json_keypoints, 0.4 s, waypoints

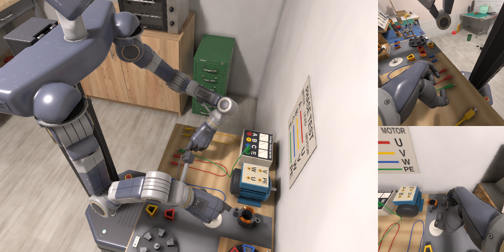R 508 -222 1010, 20 54 -82, 94 -34 1, 9, tips 17 30 106, 18 64 108, 6 44 74, -10 41 66, -21 39 60. L 354 69 880, -50 8 -86, 18 98 -1, 20, tips 17 -23 106, 17 -72 108, 7 -43 74, -10 -40 66, -22 -39 60. Base. Camera 498 -593 1743, -14 66 -74, 97 23 1
{"right": {"points": [484.1, -286.2, 1108.4, 494.6, -216.8, 1010.0, 521.8, -226.7, 1010.1], "thumb": [17.0, 30.0, 106.4], "index": [17.6, 64.1, 107.6], "middle": [6.5, 43.7, 73.9], "ring": [-9.7, 40.5, 65.9], "little": [-21.4, 39.1, 59.6]}, "left": {"points": [413.6, 59.4, 983.2, 357.5, 89.0, 879.5, 350.2, 49.9, 879.9], "thumb": [17.0, -22.5, 106.2], "index": [16.9, -71.6, 107.5], "middle": [6.5, -43.1, 74.2], "ring": [-9.8, -40.3, 65.8], "little": [-21.7, -38.6, 59.9]}, "base": [0.0, 0.0, 0.000]}

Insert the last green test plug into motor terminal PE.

{"right": {"points": [484.0, -287.1, 1107.4, 494.4, -217.3, 1009.3, 521.6, -227.2, 1009.4], "index": [17.5, 63.8, 107.6], "middle": [6.5, 43.6, 73.2], "ring": [-9.7, 40.5, 65.4], "little": [-21.0, 39.2, 58.9]}, "left": {"points": [407.5, 53.7, 964.2, 354.4, 88.0, 860.3, 344.2, 49.3, 860.4], "thumb": [16.6, -22.0, 105.9], "index": [16.1, -71.6, 107.2], "middle": [6.6, -43.1, 74.3], "ring": [-9.9, -40.4, 65.1], "little": [-21.5, -38.6, 59.9]}}
